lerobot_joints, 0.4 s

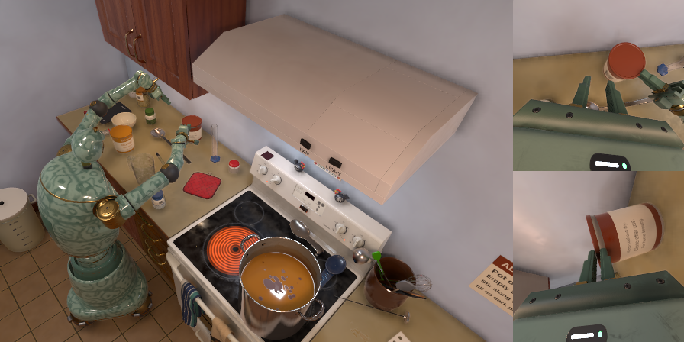R joints 116 0 -111 60 17 -17 14, 756 140 129, 74 65 -17, -13 -11 -99, 9. L joints 128 37 -85 55 -116 95 -25, 725 307 238, 57 -18 -80, -29 -96 1, 29. Torso joints 203. Base. Camera -95 -1315 1375, 51 51 -69, 75 -66 7
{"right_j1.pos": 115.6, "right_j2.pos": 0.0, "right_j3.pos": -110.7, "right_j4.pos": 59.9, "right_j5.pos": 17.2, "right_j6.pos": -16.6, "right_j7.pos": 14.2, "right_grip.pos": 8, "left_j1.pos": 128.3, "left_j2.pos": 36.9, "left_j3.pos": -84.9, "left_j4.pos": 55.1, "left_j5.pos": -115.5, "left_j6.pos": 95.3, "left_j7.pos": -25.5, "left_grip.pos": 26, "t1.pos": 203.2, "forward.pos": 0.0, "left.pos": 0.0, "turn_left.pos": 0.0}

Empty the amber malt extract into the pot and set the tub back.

{"right_j1.pos": 124.0, "right_j2.pos": -4.0, "right_j3.pos": -122.8, "right_j4.pos": 57.7, "right_j5.pos": 29.4, "right_j6.pos": -10.5, "right_j7.pos": 14.3, "right_grip.pos": 0, "left_j1.pos": 128.2, "left_j2.pos": 37.0, "left_j3.pos": -84.9, "left_j4.pos": 55.2, "left_j5.pos": -115.5, "left_j6.pos": 95.3, "left_j7.pos": -25.5, "left_grip.pos": 26, "t1.pos": 203.2, "forward.pos": 0.2, "left.pos": -0.2, "turn_left.pos": 0.0}
